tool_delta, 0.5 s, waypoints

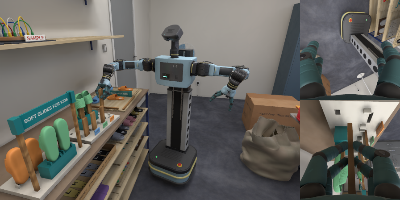R -353 438 1177, -18 79 -59, 96 0 -29, 3, tips 19 -9 130, 19 11 131, -19 10 131, -19 -9 130. L 461 456 1080, -25 92 30, -84 -36 40, 112, tips 19 66 131, 19 -66 131, -19 -66 131, -19 66 131. Base. Camera 594, -1 37 93, 100 2 0

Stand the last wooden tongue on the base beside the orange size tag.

R512566561502500502497t500525483i500461471m500461470r500538471 L500500500 B500500500
